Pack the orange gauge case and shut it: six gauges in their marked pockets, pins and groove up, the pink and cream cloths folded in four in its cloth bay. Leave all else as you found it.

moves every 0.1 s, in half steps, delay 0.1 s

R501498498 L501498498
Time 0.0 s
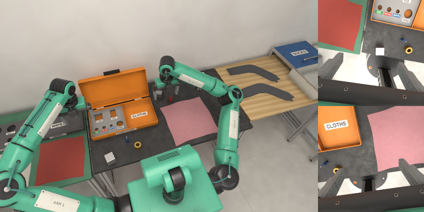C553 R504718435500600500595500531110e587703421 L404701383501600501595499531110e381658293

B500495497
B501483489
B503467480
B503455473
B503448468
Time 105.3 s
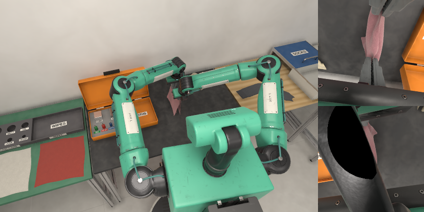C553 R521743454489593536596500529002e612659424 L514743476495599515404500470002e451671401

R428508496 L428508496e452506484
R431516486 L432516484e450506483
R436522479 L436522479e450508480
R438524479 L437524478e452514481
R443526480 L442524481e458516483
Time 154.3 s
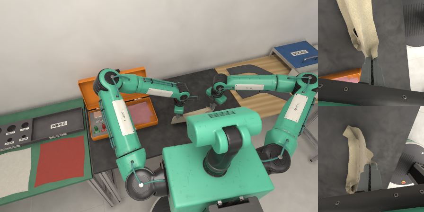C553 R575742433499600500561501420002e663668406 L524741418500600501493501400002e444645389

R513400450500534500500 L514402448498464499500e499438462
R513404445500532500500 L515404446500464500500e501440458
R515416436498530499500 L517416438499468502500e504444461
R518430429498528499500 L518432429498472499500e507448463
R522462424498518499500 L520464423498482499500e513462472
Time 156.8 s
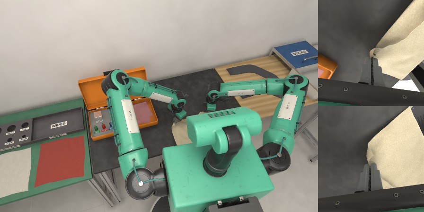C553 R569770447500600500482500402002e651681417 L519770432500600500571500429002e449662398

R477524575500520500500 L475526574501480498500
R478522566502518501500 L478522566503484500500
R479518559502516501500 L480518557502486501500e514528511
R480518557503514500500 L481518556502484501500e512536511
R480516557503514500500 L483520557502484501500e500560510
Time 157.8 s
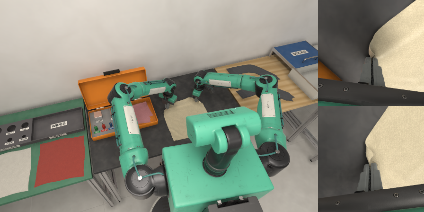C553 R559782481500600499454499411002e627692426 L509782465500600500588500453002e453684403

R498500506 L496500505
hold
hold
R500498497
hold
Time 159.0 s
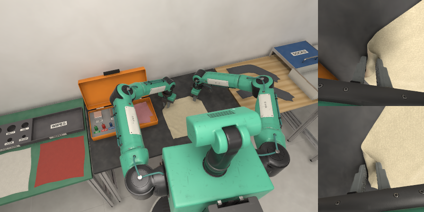C553 R559782481500600500453500412020e627693427 L509782466500600500588500453020e453684403

R500450497500468500500 L500450497500532500500
R506438485500458500500 L500438483500540500500e484464491
R515440469500454500500 L502442464500546500500e478462489
R525452453500452500500e542468487 L507452448500548500500e474464485
R529466441500452500500 L508466436498548499500
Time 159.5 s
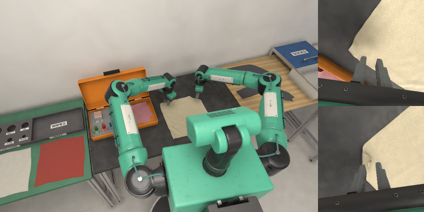C553 R563768474500600500495500400020e635685424 L510767458500600501561501421020e447674400

R529472437500452500500 L508474432498548499500
R528474439500454500518 L508478432500544500518
R523480449500462500500 L508480446500536500500e484484491
R517486463498472499500 L505484459498528499500e492486494
R508492479498486499500 L502492477498514499500e497496498
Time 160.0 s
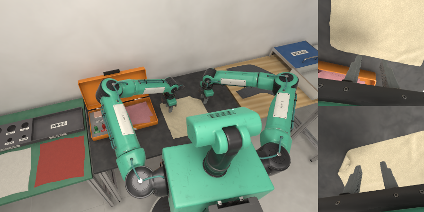C553 R569763461500600501529501404038e647680419 L512762443500600500530500405038e441668397

L499498492500504500500e502502501
Le503504502
hold
hold
hold
R498526493 L502524491
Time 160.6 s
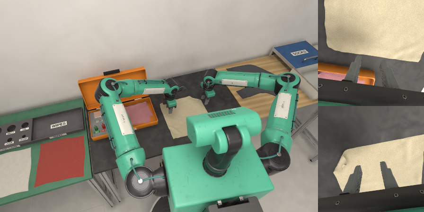C553 R569762461500600500530500405038e648680418 L512763443500600500530500405038e441668396

R497554490 L504552485
R496572489 L505568484
R496572489 L504570485
R496560492e484528508 L501558488500500500500e516534512
R496546495e487520508 L500544493
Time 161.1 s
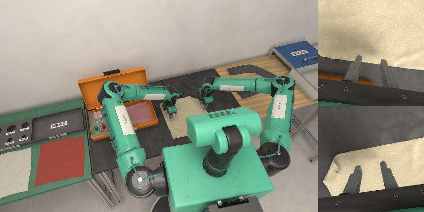C553 R568779459500600500530500405038e645688420 L513778440500600500530500405038e443677399

R498530496 L501530496
R500520497 L500520497
L500510497
R500500497
hold
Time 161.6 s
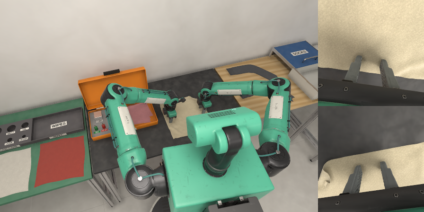C553 R568785459500600500530500405038e644691421 L513784440500600500530500405038e444680400

hold
R498502499
R498504499
hold
hold
L498504499
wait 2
R501504498500500500493 L500506497500500500493
R503506500500500500490 L501506498500500500490
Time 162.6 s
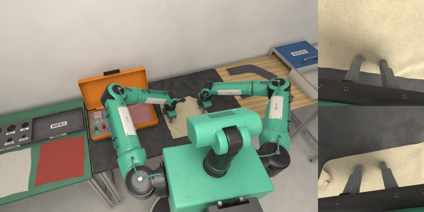C553 R568785459500600500530500405036e644691421 L513784440500600500530500405036e444680400

R503506500500500500494 L501506498500500500494
R504506498500500500490 L501506498500500500490
R504506498 L503506500
R504506498498500499494 L503506500500500500494
R506506499 L503506500
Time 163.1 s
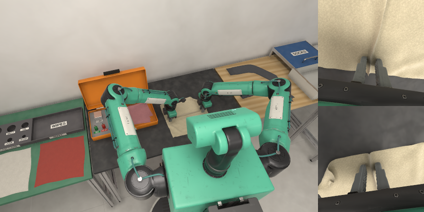C553 R569785459500600500530500405012e644691421 L514784440500600500530500405012e445680400

R503506500500500500496 L503506500500500500496
R506506499
R506506499500500500495 L504506498500500500495
hold
R503506500 L504506498
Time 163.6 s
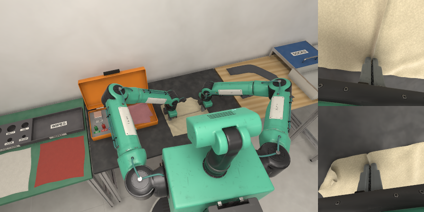C553 R569785459500600500530500405002e645691420 L514784440500600500530500405002e445680400

hold
L501506498
hold
hold
R503476492 L502478494
R505446486 L504448488
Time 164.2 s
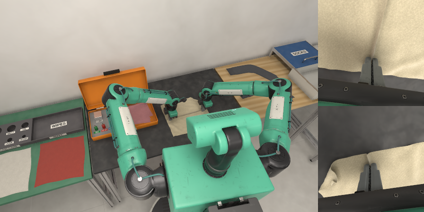C553 R570784459500600500530500405002e646690420 L515783440500600500530500405002e445680400

R505420484 L505422484e488452489
R504412481 L504412481e488446486
R503410482 L503412482e486452485
R503414482 L503416482e489456484
R504416478 L506416479e492454484
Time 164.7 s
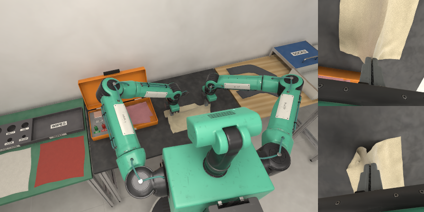C553 R571759454500600500530501405002e652679416 L516758435500600500530500405002e441665396

R508420469 L507420470e490458483
R513430450 L511432451e493458482
R517446430 L517448433e495462484
R521468418 L522468419e501470488
R522486409498500499500 L524486411e503478492
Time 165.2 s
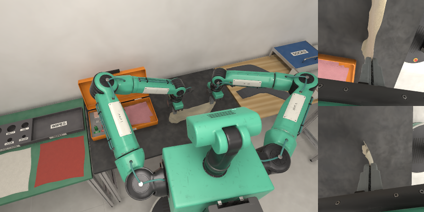C553 R575745440499600501530501405002e661672409 L520744421500600500530501405002e440653391

R525494406 L524494411e508482496
R523494405 L522494409e512482497
R522494404 L524494408e517480498
R523496405 L522496409e522482501
R523496405 L522496409e526482502
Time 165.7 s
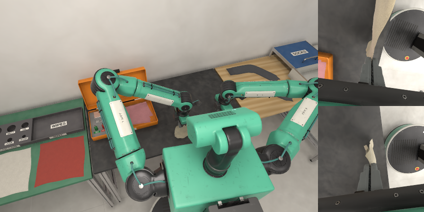C553 R582743415500600500530500405002e672672399 L527743397500600500530501405002e444647390

R521502408 L524500411e531486505
R516526425 L519526427e538502516
R511552448 L511552451e537520525
R503572480 L502572481e526540529
R495578506 L494578508e517550528
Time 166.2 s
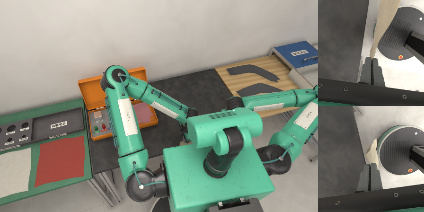C553 R586753398500600500530500405002e676677397 L531753381500600500530500405002e453649394

R487570530 L487570530e502548521
R482556544 L482558544e489542514
R479546554 L481548553e483538510
R480540560 L480540560e481534506
R478534566 L477534568e480530503
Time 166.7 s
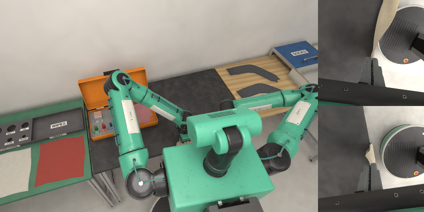C553 R582769411500600499530499405002e669683404 L527769394500600499530499405002e451660398

R475528571 L475528571e479526502
R473520577 L474522575e477526501
R474516578 L474516578e480526500
R473512580 L473514580e483522500
R473510580 L473512580e489522502
